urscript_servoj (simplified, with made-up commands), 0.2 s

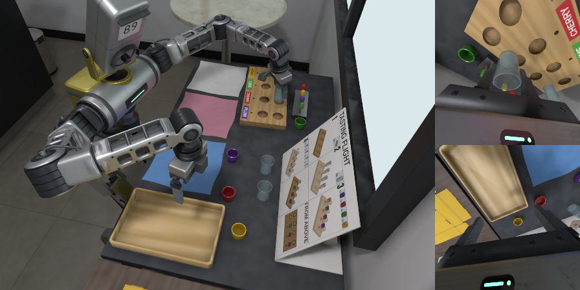R joints 128 45 -108 97 -63 97 -131, 430 -213 995, 0 0 -100, 0 100 0, 110. L joints 110 63 -105 88 85 -89 70, 501 417 891, 16 19 -97, -72 69 1, 47. Torso joints 272. Base. Camera 697 -627 1665, -28 62 -73, 90 43 1
right: servoj([2.2332, 0.7785, -1.8797, 1.6853, -1.0950, 1.6909, -2.2792])
right: rq_move(0)
left: servoj([1.9150, 1.0909, -1.8266, 1.5276, 1.4843, -1.5564, 1.2245])
left: rq_move(146)
set_torso([0.272])
set_base([0.000, 0.000, 0.0000])

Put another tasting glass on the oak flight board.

right: servoj([2.2351, 0.7770, -1.8788, 1.6822, -1.0935, 1.6940, -2.2801])
left: servoj([1.9564, 1.1532, -1.8717, 1.4889, 1.4863, -1.5410, 1.1105])
left: rq_move(155)
set_torso([0.271])
set_base([0.000, 0.000, 0.0002])
